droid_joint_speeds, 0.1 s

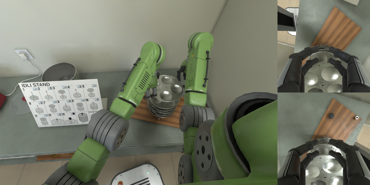R joints 29 -9 84 43 110 157 -98, 461 -420 240, 0 -4 -100, -100 0 0, 28, tips 18 -22 146, 18 22 146, -18 22 147, -18 -22 147. L joints -47 27 58 22 124 140 -8, 460 -194 238, 0 4 -100, 100 0 0, 27, tips 18 22 147, 18 -22 147, -18 -22 146, -18 22 147. Torso joints 774. Base. Camera 102 -26 809, 54 -18 -82, -32 -95 0

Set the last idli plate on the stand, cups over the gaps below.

[0.00, -0.03, 0.02, -0.03, 0.12, -0.14, 0.12, 0.78, 0.000, 0.000, 0.000, 0.000, 0.000, 0.000, 0.000, 0.000, 0.000, 0.000, 0.000, 0.000, 0.00, -0.01, -0.06, 0.04, 0.04, -0.05, 0.04, 0.78, 0.000, 0.000, 0.000, 0.000, 0.000, 0.000, 0.000, 0.000, 0.000, 0.000, 0.000, 0.000, 0.000, 0.000, 0.000, 0.00]
